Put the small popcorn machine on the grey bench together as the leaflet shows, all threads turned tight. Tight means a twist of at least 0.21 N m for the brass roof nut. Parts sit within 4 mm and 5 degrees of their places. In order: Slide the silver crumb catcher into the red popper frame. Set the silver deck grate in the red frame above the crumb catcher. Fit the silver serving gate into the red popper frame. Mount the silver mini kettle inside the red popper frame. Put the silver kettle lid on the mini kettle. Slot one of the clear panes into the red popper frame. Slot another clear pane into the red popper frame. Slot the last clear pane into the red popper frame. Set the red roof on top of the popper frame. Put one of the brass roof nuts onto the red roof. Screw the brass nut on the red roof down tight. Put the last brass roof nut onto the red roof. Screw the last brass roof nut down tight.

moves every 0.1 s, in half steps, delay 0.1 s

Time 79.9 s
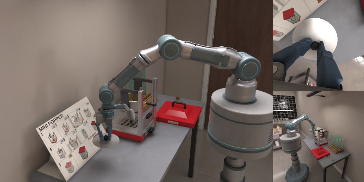C523 R466699574498600499597502523022e543580582

R525394576501512498500
R525394576500512500500
R526394574500510500500
R528392573499508498500
R530394572501508498500
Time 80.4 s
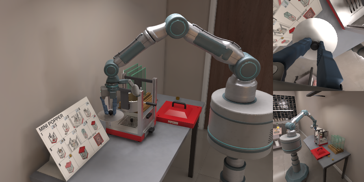C523 R472672594499600499599502514022e552557593

R532396572502508499500
R536400573502508499500
R540410576500508500500
R541426582500510500500
R545446593501516498500
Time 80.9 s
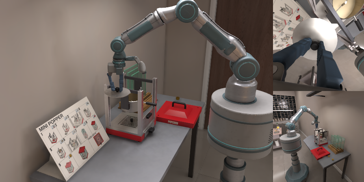C523 R481647613498600499600502506022e565541602

R550462604501522498500
R552484612500526500500
R552504612500528500500
R549522606502528499500
R542534596502530499500
